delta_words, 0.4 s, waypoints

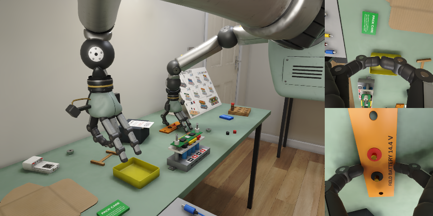R 52 419 1123, 0 100 1, 81 1 -58, 47, tips 0 -34 132, 23 95 135, 0 31 132, -23 95 135. L -148 253 538, 1 100 -1, -80 1 60, 0, tips 0 10 128, 23 -91 138, 0 -4 130, -23 -91 138. Base. Camera 428, 0 27 96, 100 1 0

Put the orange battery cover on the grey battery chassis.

R up 13 near 1 close 15t500504498i500497502m500494497r500497502 L right 0t500498500i500500500m500503499r500500499 B500500500
